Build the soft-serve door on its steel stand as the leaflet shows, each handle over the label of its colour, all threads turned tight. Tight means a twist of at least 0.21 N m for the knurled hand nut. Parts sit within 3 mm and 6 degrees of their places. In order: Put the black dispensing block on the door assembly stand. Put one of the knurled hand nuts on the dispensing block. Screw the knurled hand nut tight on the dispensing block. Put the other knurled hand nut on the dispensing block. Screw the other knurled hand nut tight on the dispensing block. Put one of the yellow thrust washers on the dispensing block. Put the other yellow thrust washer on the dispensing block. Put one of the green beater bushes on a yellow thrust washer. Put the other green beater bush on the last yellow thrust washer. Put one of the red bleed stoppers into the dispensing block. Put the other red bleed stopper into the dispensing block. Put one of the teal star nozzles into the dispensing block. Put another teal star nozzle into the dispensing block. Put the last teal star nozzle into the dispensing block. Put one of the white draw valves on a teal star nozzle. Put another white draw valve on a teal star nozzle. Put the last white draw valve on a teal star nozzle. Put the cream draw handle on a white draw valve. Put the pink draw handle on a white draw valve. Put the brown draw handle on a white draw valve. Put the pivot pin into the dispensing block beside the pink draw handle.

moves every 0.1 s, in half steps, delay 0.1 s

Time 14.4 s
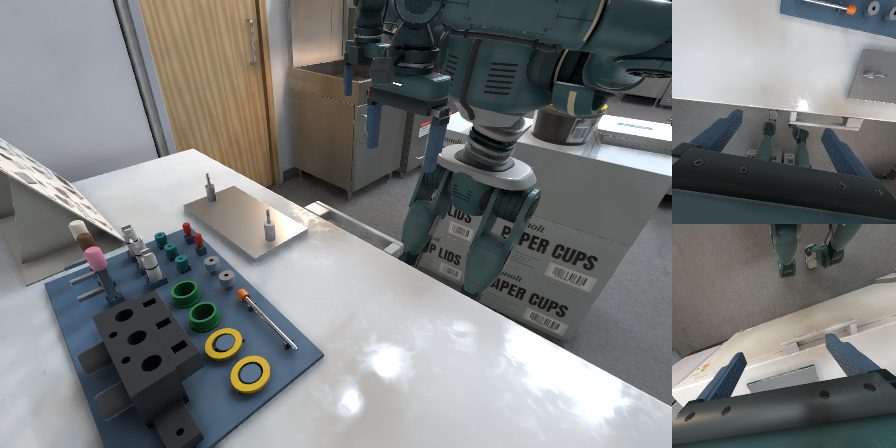C535 R519557474499600499565500424110e506482545 L528556379500600500435501576110e600510365

hold
R498500500
R494498499500504500500
R486494500498508502500
R476490498496512501500
R466488499494518501500e509500518
R455484501493524503500e512500524
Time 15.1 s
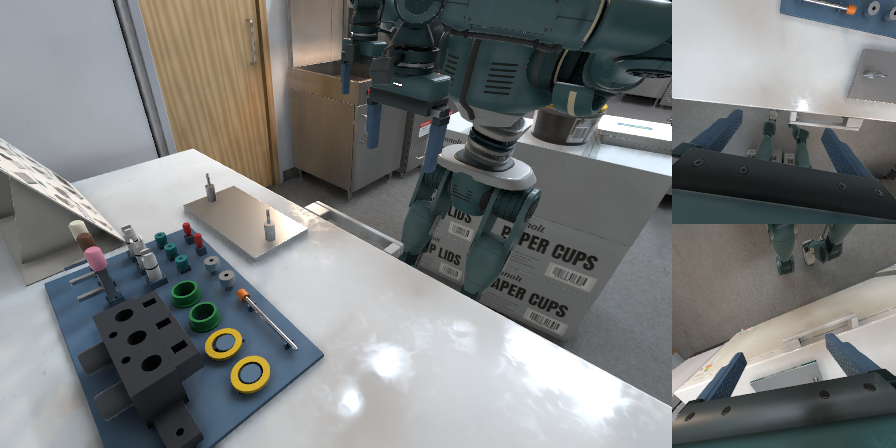C535 R516556474499600497560499420110e506482547 L528556379500600500435501576110e600510365

R447480504491528505500e514504528
R436476508489532504500e515506533
R429474513488536502500e514510537
R422472520488540502500e516514539
R416472529486544502500e516518541
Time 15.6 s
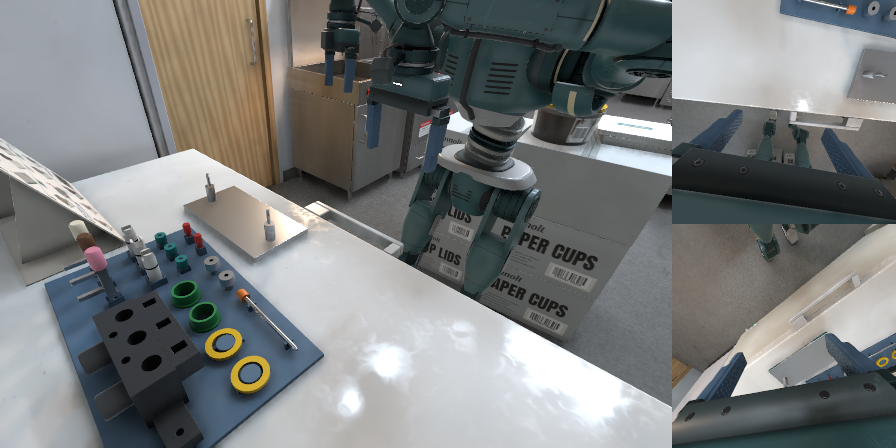C535 R500550475495599489535491407110e510484555 L528556379500600500435501576110e600510365

R409472538484548501500e518520543
R405476550484550499500e518524543
R406482560484552498500e516530543
R404488570483556495500e516536543
R406496580483556495500e514540541
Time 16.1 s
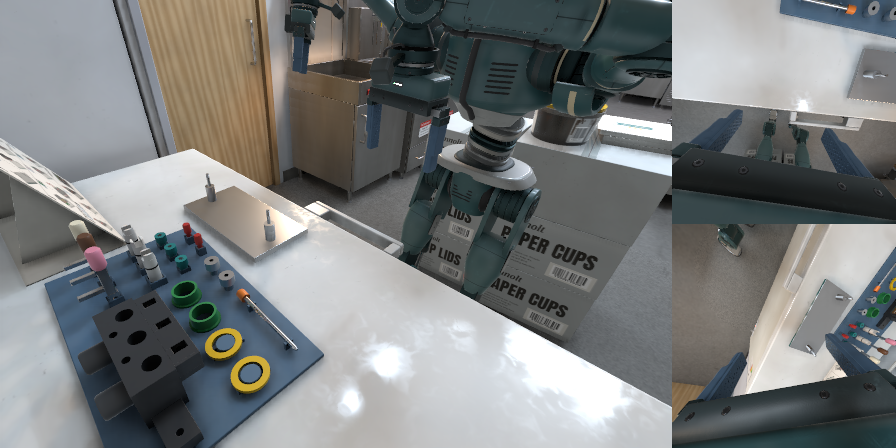C535 R475543487488597477490476403110e514491567 L528556379500600500435501576110e600510365

R411506587483554493500e512544538
R417518592483556489500e507548533
R422530595484554485500e504550529
R428544596484554483500e500554524
R439558592488552484500e499554520
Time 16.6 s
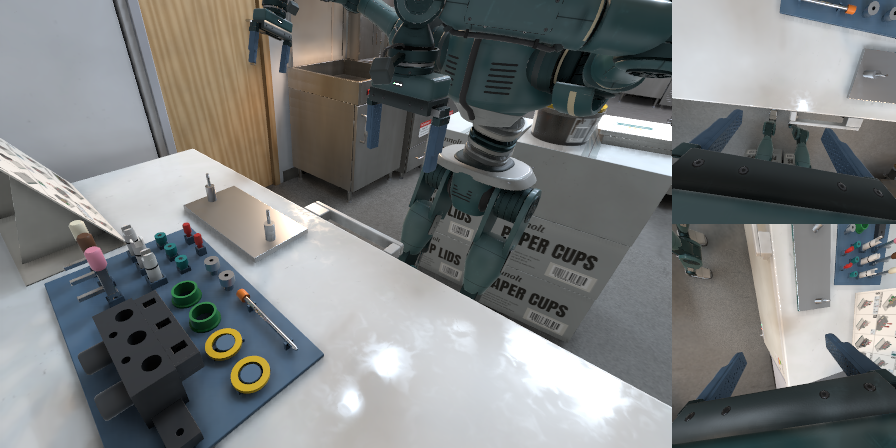C535 R451546512484593468441464428110e517504578 L528556379500600500435500576110e600510365

R448566585491548482500e492554513
R453574578491548478500e487556506
R461582569493544479500e482552499
R468586562497540477500e481550495
R473584555499538478500e477546490
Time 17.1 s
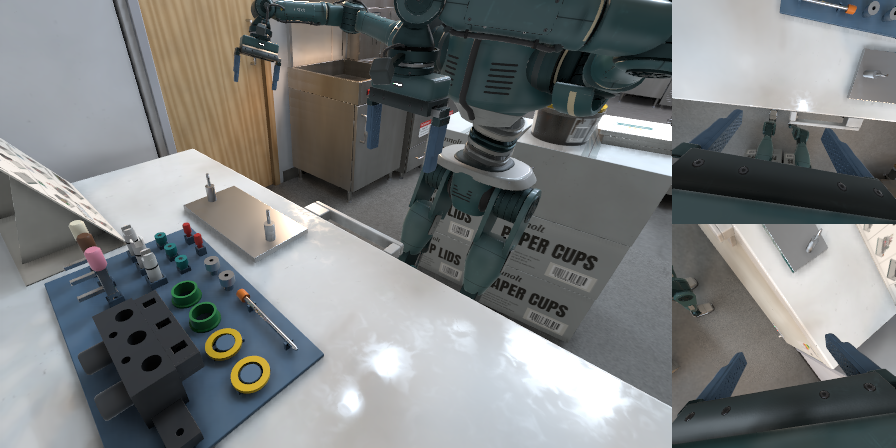C535 R437565534486593465410474466110e514519580 L528556379500600500435501576110e600510365

R477580545501536480500e476538486
R480576537505532481500e474534484
R483568532507528483500e471530477
R483560530509526483500e473528476
R483550528512524486500e475522476
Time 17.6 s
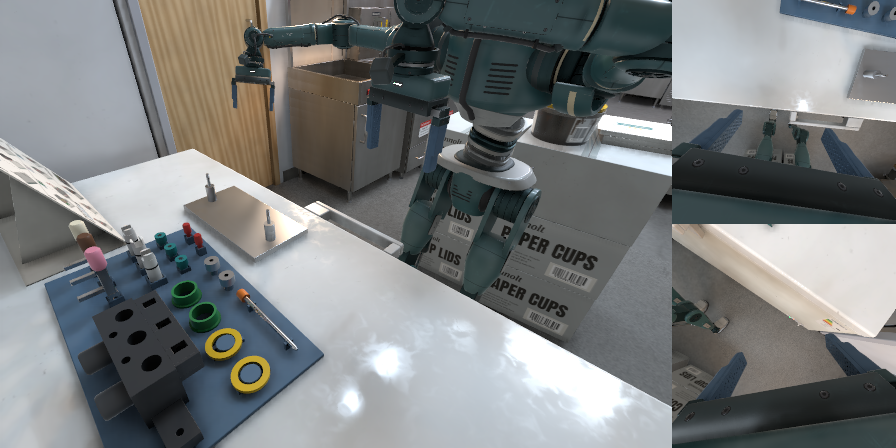C535 R430587546495595469400493498110e507530576 L528556379500600500435501576110e601510365

R484540526514524488500e474510474 Le500498502
R484530524514522490500e475504476
R482520527515522492500e474502474
R482512525515518494500e477496476
R484506526515516496500e481496477
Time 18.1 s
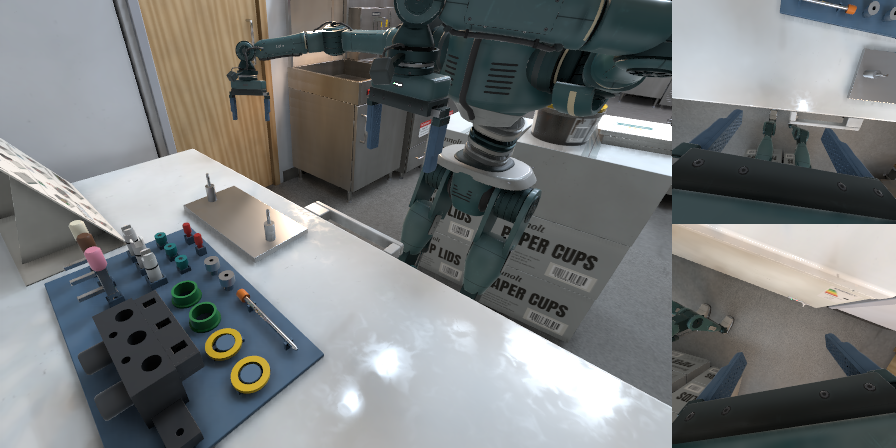C535 R426597553500598481402504519110e500534568 L528556379500600500435501576110e601509365

R482498524514516498500e485496479
R484494522514514498500e485494479
R487490520512512500500e486494484
R489490519510510500500e490492486
R491490517510508502500e492494489
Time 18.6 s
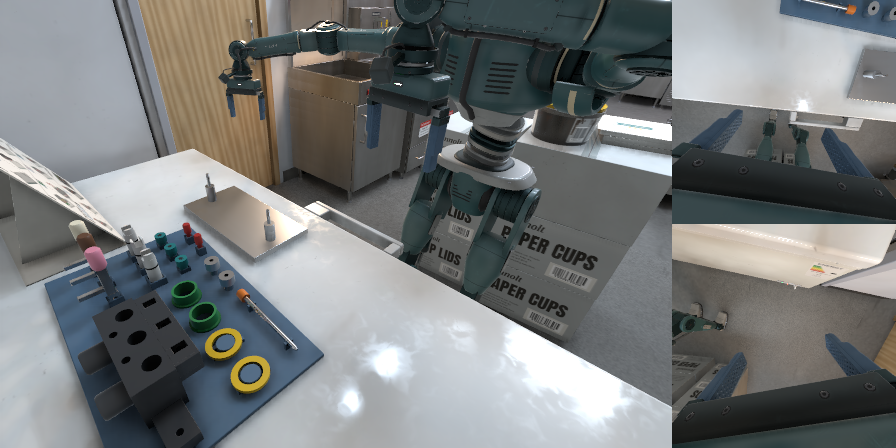C535 R421596559501600494406503533110e496532562 L528556379500600500435501576110e600509365

R490490513508506501500e493494491
R494494509506504501500e495494491 Le500500502
R497496506
R498498502500502500500
hold
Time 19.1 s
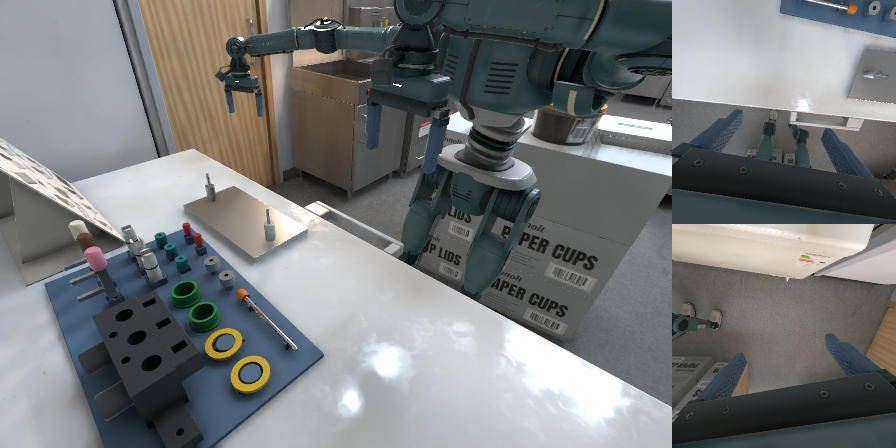C535 R420594562500600500408500538110e494531560 L528556379501600500435501576110e601509365

hold
hold
R500484500
R500468500
R500470500
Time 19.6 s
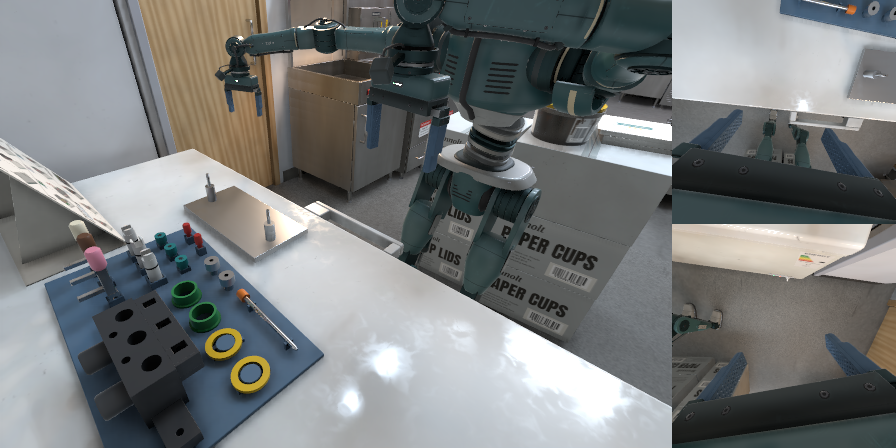C535 R419593562500600500408500539110e494530560 L528556379500600500435501576110e601509365

R500480500
R500490500
hold
hold
hold
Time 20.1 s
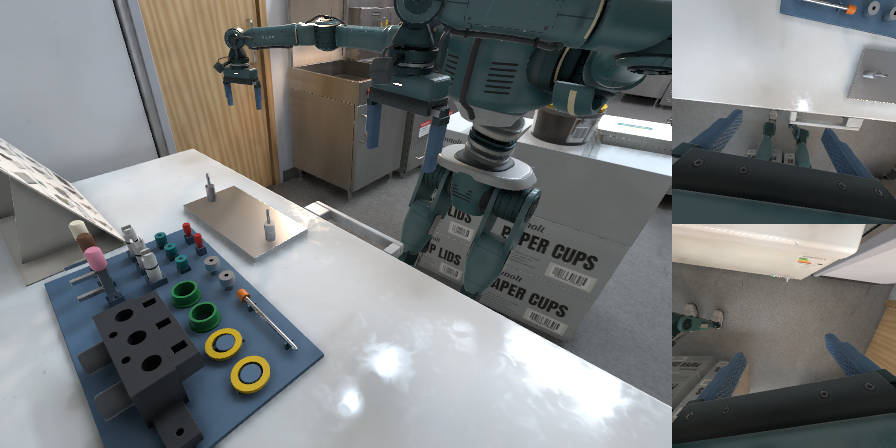C535 R419588562500600500408500539110e494529560 L528556379500600500435501576110e601509365

B500500502
B501499508
B502498516
B504496525
B505495533
B506494540
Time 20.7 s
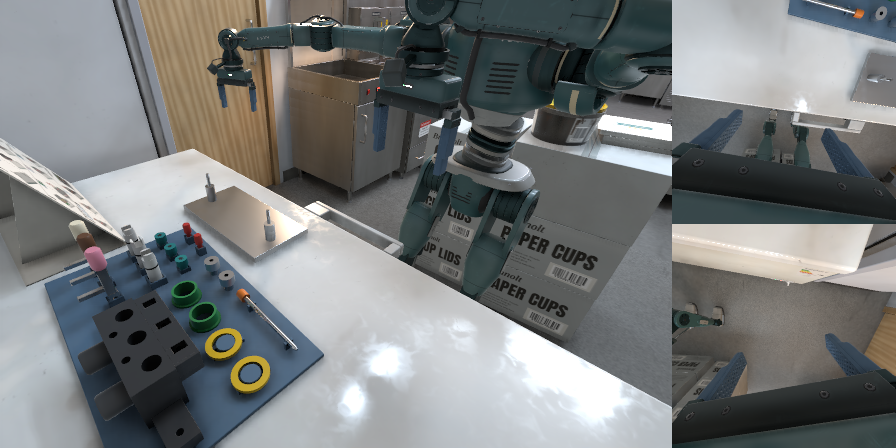C535 R415588554500600500406500535110e490529555 L532556375500600500432501573110e605509365

B507494548
B508493554
B509492560
B510491565
B511490570
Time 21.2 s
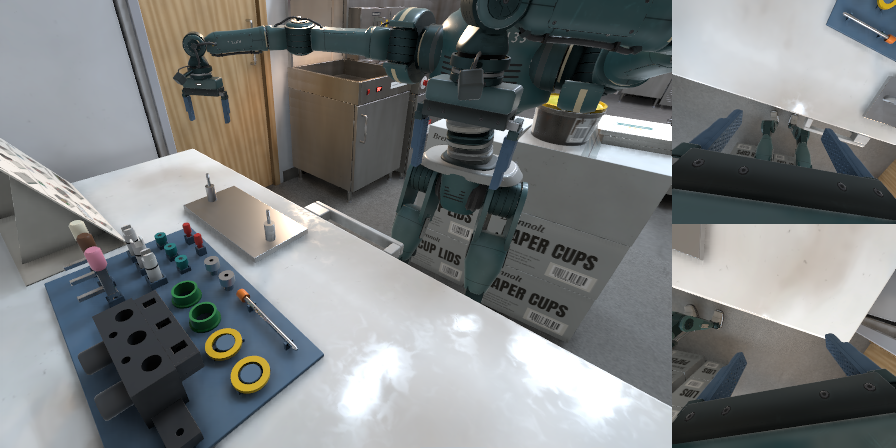C535 R399588515500600500401500516110e473529531 L548556363500600500419501559110e622509367

B511490573
B512490577
B512490579
B512490581
B512490580
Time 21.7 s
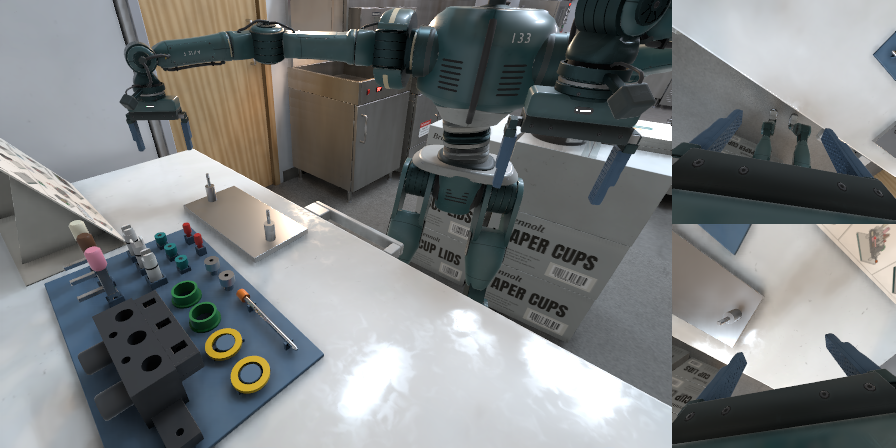C535 R390588454500600500401500487110e456529490 L577556350500600500406501533110e646509376

B512489579
B512489577
B512490576
B511491572
B510491568
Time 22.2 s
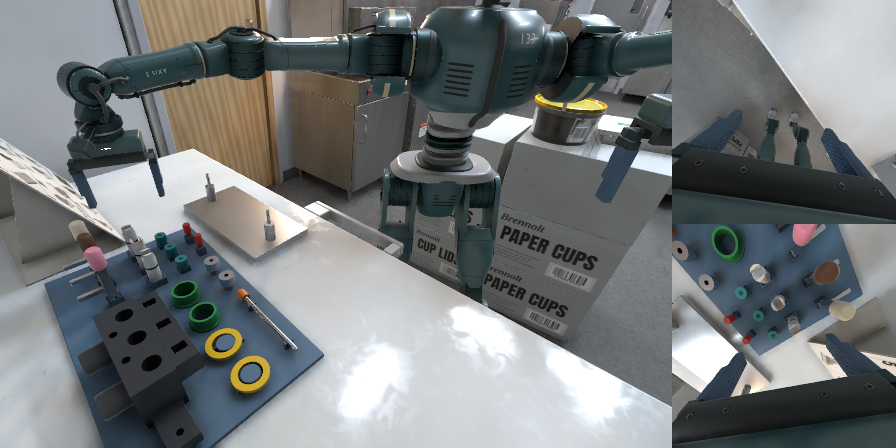C535 R400588389500600500409500458110e452529443 L610556347501600500400501503110e668509392

B509491563
B508492557
B508493551
B507494545
B505495537
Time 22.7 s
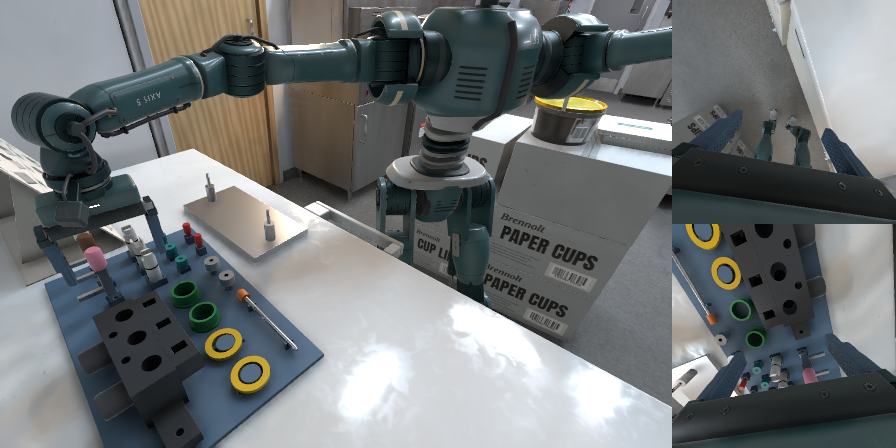C535 R422588343500600500422500438110e459529408 L635556351500600500402500479110e681509409

B504496529
B503497520
B502499513
hold
hold
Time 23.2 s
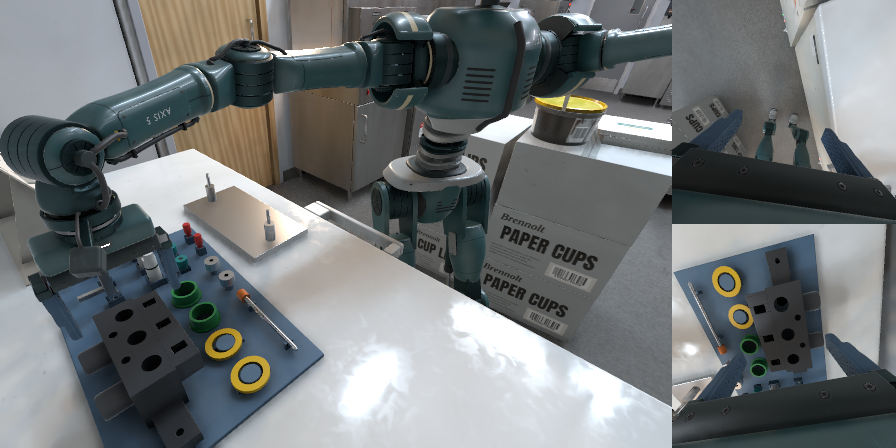C535 R434588325500600500429500430110e465529393 L645556355500600500405501469110e685509417

hold
hold
hold
hold
hold
R495516503
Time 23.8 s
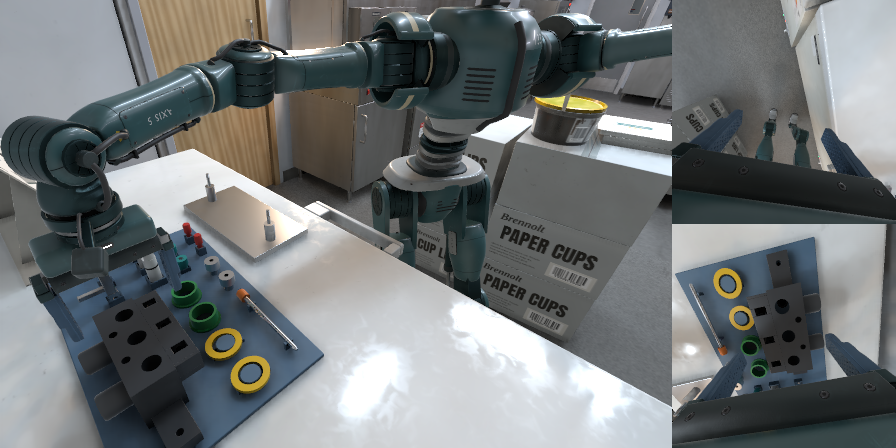C535 R434588325500600500429500430110e465529393 L646556355501600500405501469110e686509417

R491530507
R489530506500502500500
R493522505
hold
hold
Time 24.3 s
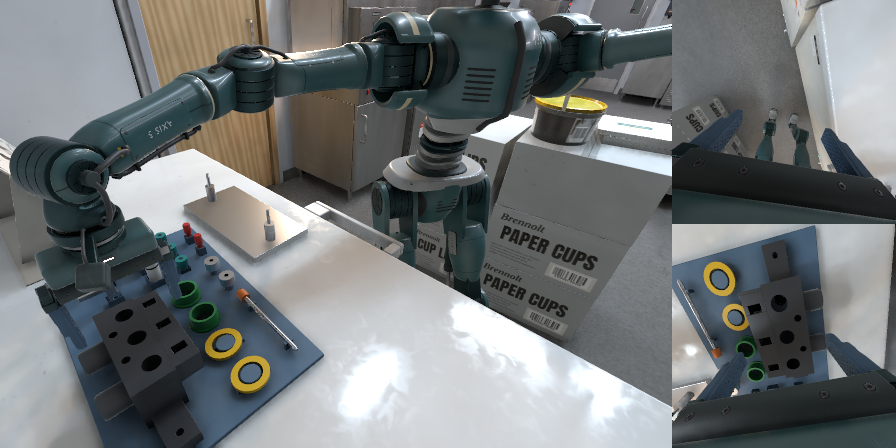C535 R432594326500600500428500430110e465531393 L646556355501600500405501469110e686509417

R500500500
hold
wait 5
R502518500
R504534501
R504544503
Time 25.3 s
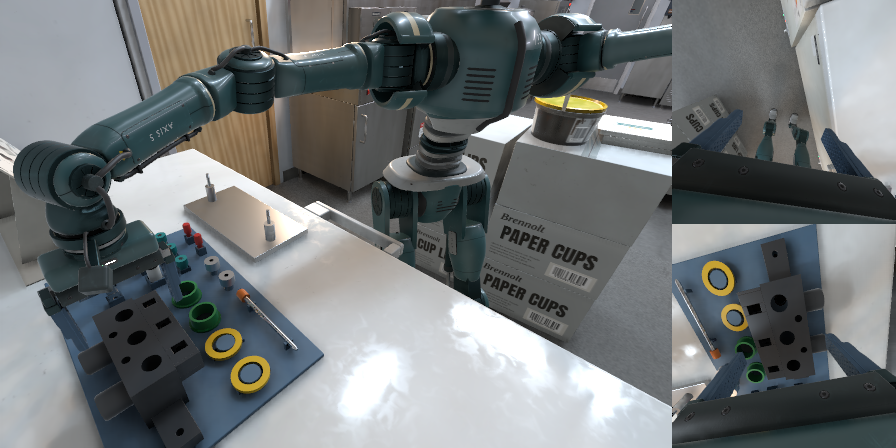C535 R433595326500600500428500430110e465531393 L646556355501600500405501469110e686509417

R504546503498502500500
R502546500
R500544500500500500500
R500534498
R500520500
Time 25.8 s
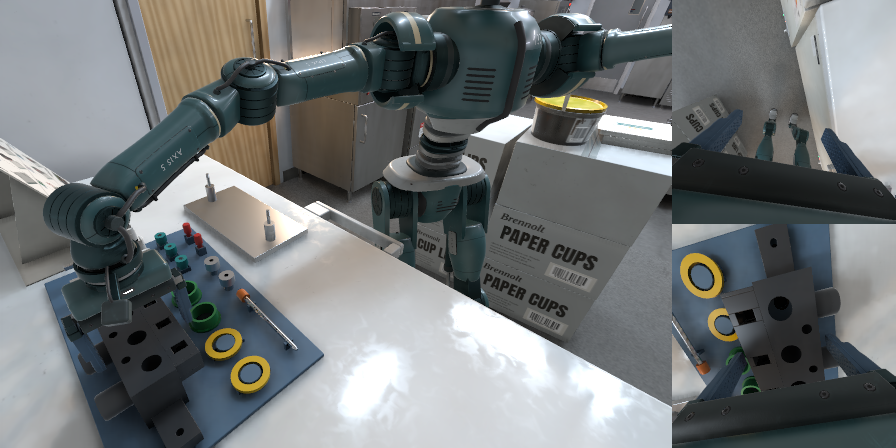C535 R433608327500600500428500431110e466535392 L646556355501600500405501469110e686509417

R500510500
hold
hold
R500500500500500500460
R500500502500500500460
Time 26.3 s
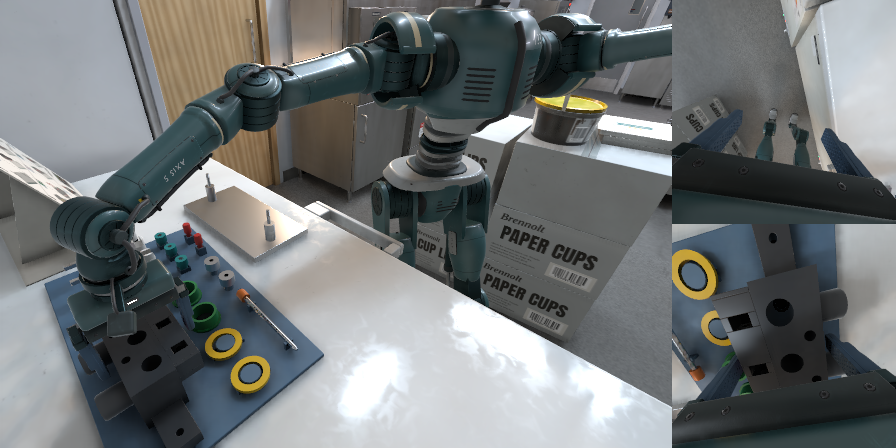C535 R433611326500600500428500431110e467537391 L646556355501600500405501469110e686509417

R500500502500500500460
R500498500500500500460
R500500500500500500460
R500500500500500500490
R500500500500500500490
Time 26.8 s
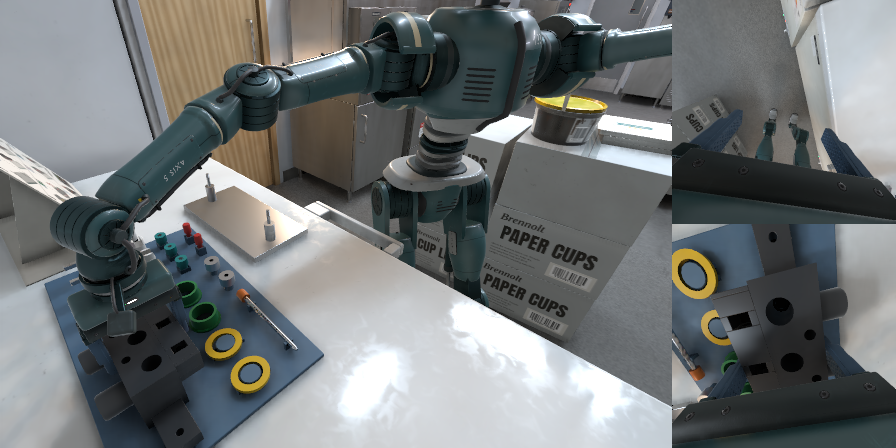C535 R433611327500600499428500431090e467537391 L646556355501600500405501469110e686509417

R500500500500500500490
hold
hold
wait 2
R500476500
R502454498
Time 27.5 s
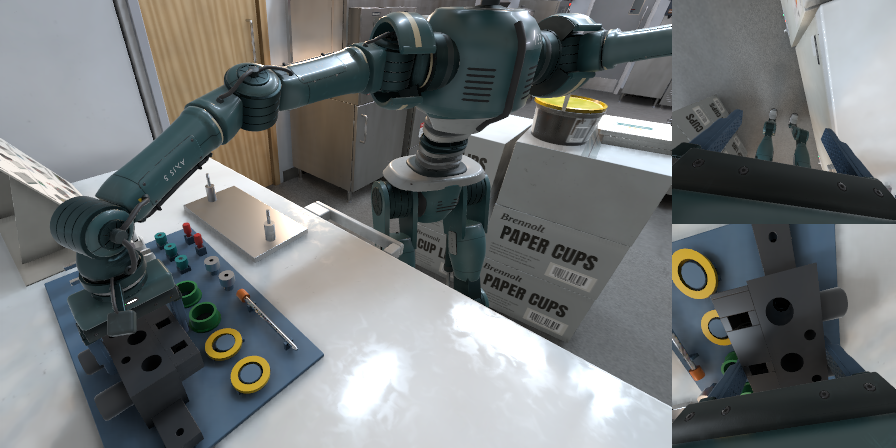C535 R433611327500600500428500431090e467537391 L646556355501600500405501469110e686509417

R517440497498498500500
R535432497498494500500
R566450494498488500500
R592472492498484500500
R606480492498480500500
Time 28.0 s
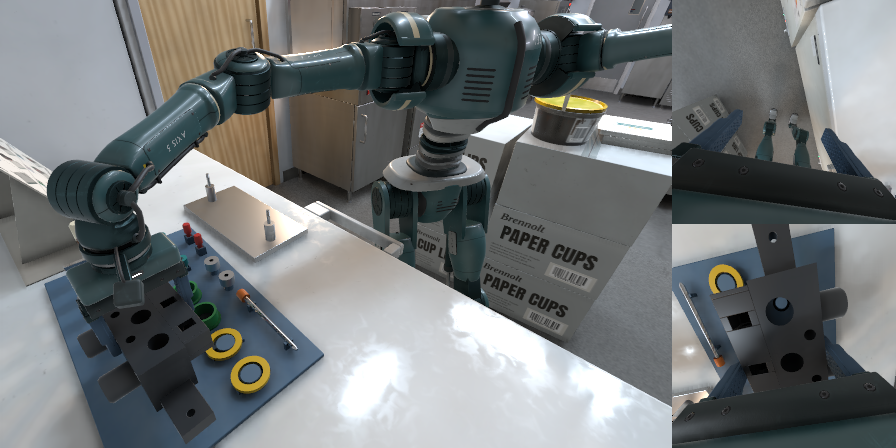C535 R441599326500600500431500427090e463532397 L645556355501600500405501469110e686509417

R604478492498480500500
R604478492500480498500
R604480492500480498500
R606480492498482500500e508492485
R606478494498482500500e513488480 Le500498500
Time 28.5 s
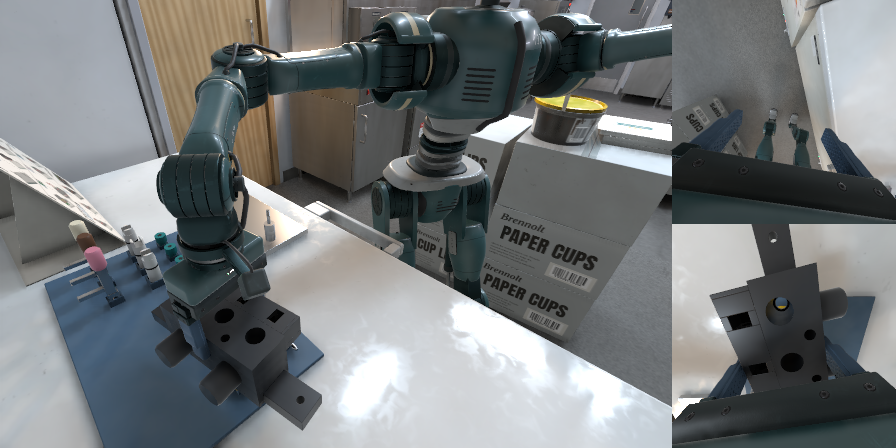C535 R470595324500600500446501416090e462531398 L645556354501600500405501469110e686509417

R606478494498480500500e518488473
R604480494500480500500
R603480492500480500500
R603480492498480500500
R606478494498480500500
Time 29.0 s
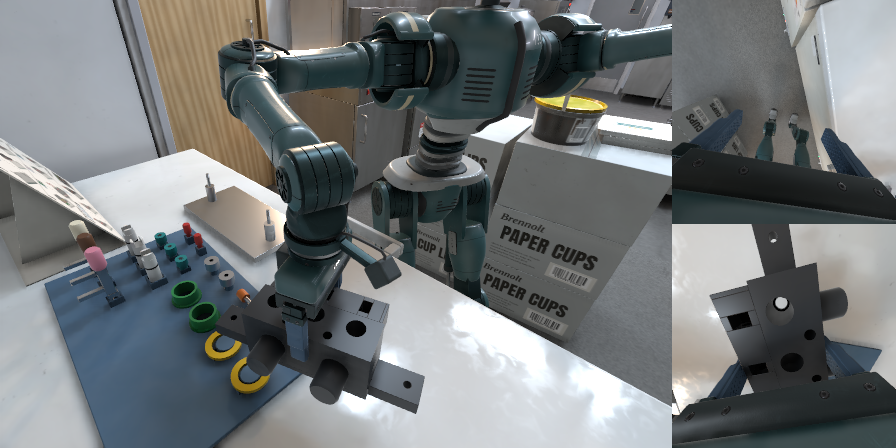C535 R498591322500600500463500407090e468528390 L646556354501600500405501469110e686509417

R606478494498480500500
R604478492498482500500e548484455
R604480494500482500500
R602478494500480500500
R602480494498480498500
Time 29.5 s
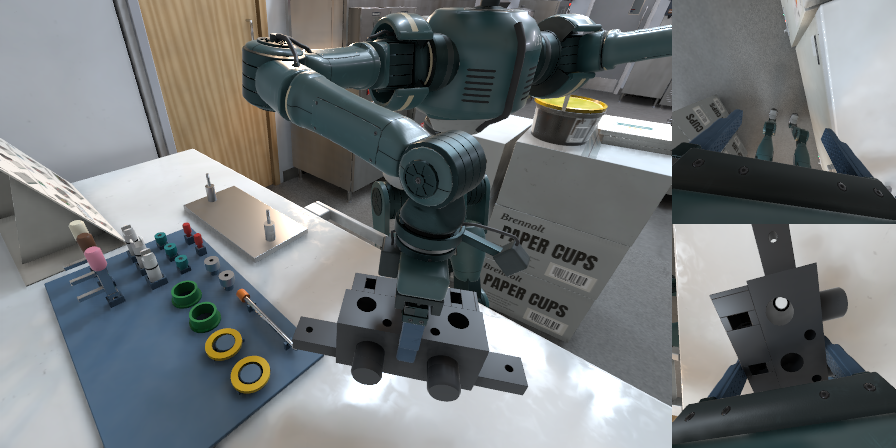C535 R528587320500600500480500402090e480525378 L646556354501600500405501469110e685509417

R598480495498482498500
R590480494498484500500
R568484494498488500500
R547486497498492500500
R520490499498496500500
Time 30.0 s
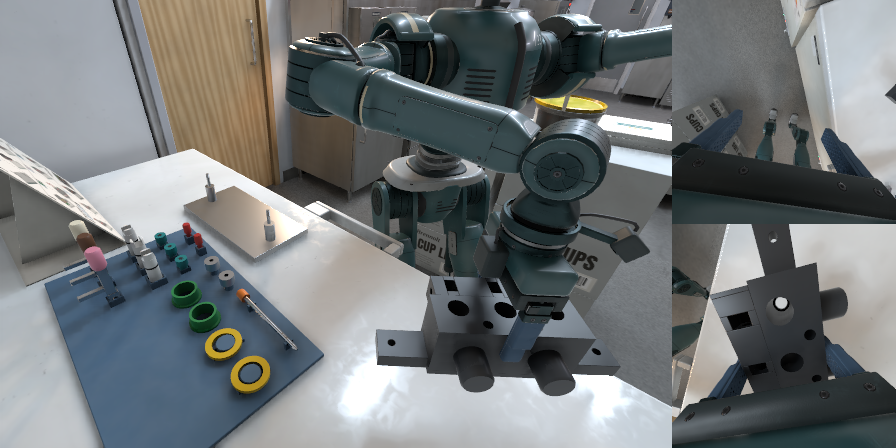C535 R553584319500600500497500400090e496524368 L646556354501600500405501469110e685509417

R506492501
hold
hold
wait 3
R500490502
hold
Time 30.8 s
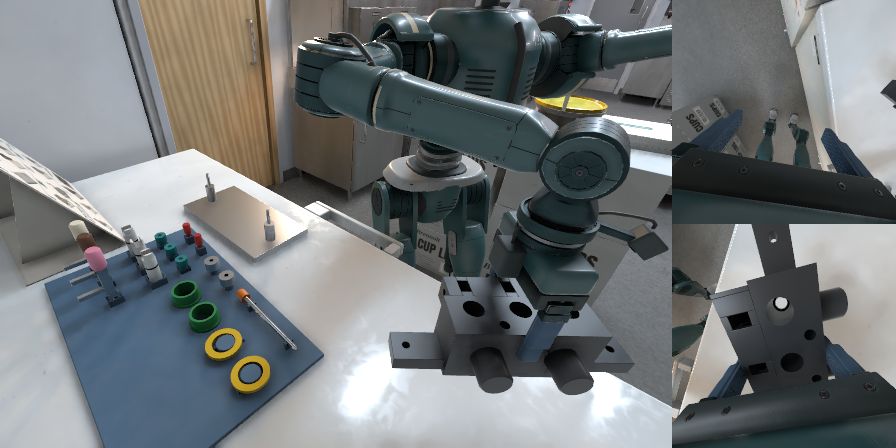C535 R556584318500600500498500400090e498524367 L646556354501600500405501469110e685509417

hold
hold
B499500498
B496498491
B491496480
B486493470
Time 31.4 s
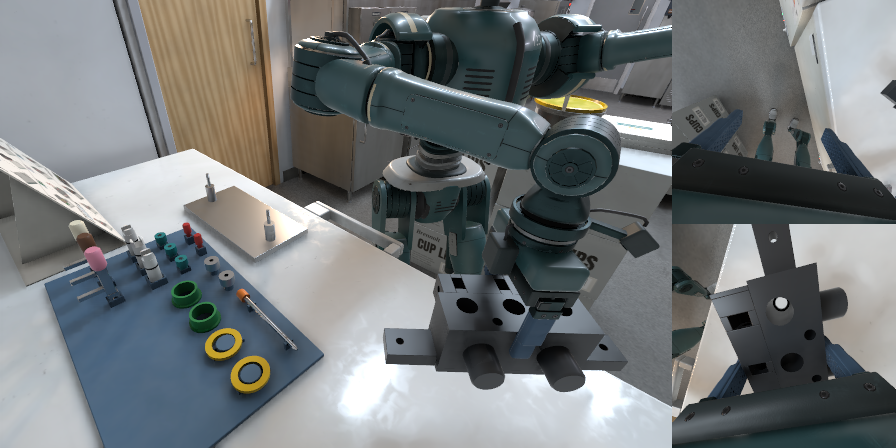C535 R553584320500600500497500400090e497524369 L643556354500600500404500471110e684509416

B482491461
B478490453
B474489444
B471488437
B469487433
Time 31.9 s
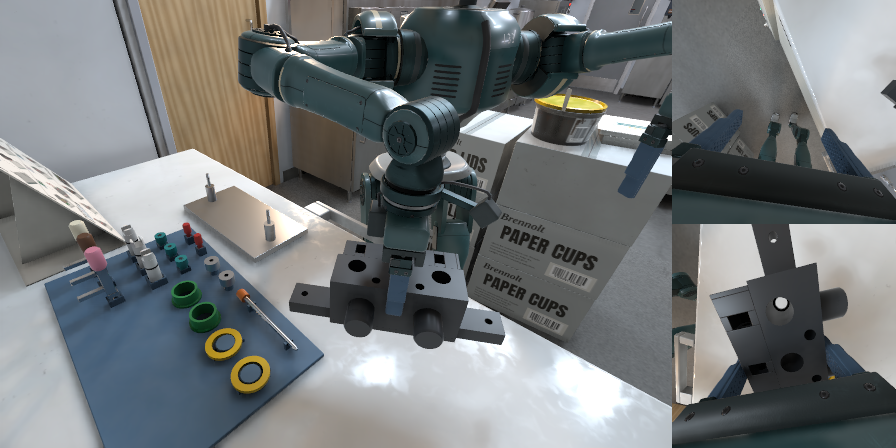C535 R518584337500600500479500402090e474524392 L613556354501600500401501489110e667509409

B466486428
B465485425
R502492502 B464485423
B464485423
B464486423
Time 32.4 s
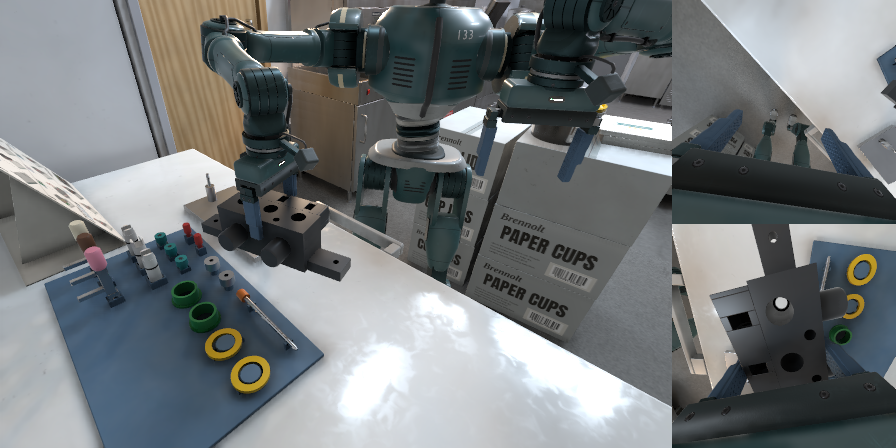C535 R471584377500600500452500412090e445524441 L567556366501600500402501517110e635509403

B465486425
B467486428
B469487433
B472488438
B475489445
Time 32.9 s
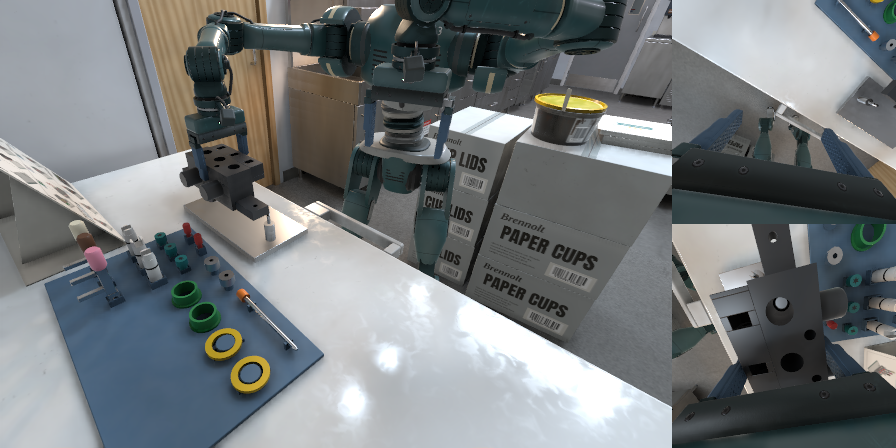C535 R438584426500600500429500429090e431524496 L527556390501600500410501544110e602509407

B479490454
B483492462
B487494471
B491496481
B496498491
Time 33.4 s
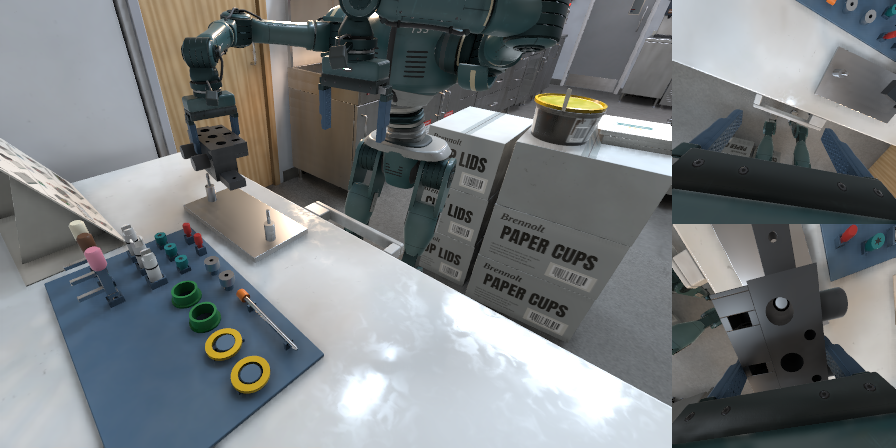C535 R426584457500600500420500441090e430524530 L509556407501600500418501557110e584509413

hold
hold
hold
hold
R518488476500494500500
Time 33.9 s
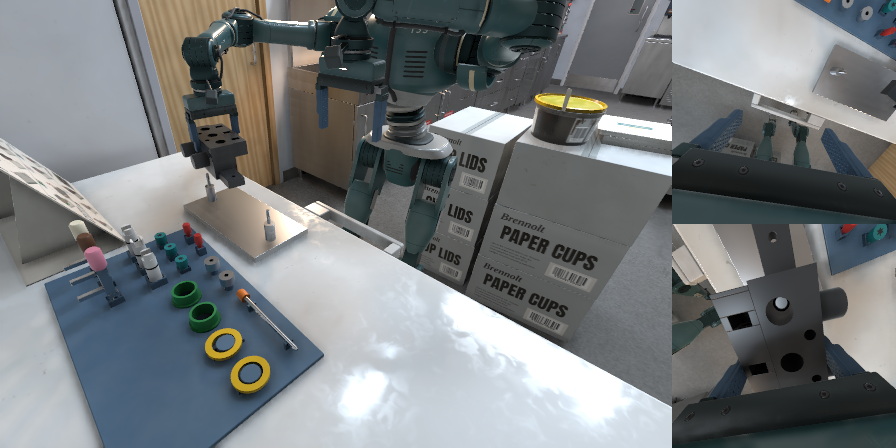C535 R426584458500600500419500441090e430524533 L508556408501600500418501558110e582509413

R536484449500488502500
R550480427498484502500
R555480418498482502500
R558484416500480500500
R552492427500484500500
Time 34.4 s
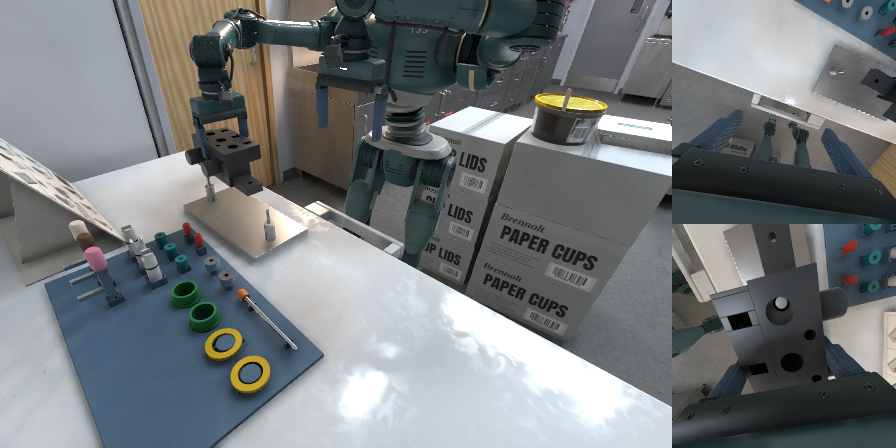C535 R437581441500600500428500431090e435523519 L508556408501600500418501558110e582509413

R531506456498490502500
R510516485
R500512500
hold
hold
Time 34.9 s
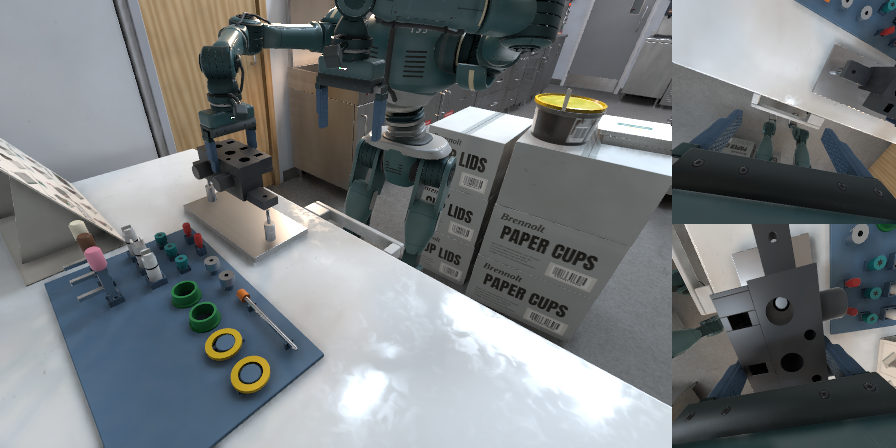C535 R443585433500600500432500426090e441526508 L508556408501600500418501558110e582509414

hold
hold
hold
hold
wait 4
R502504502
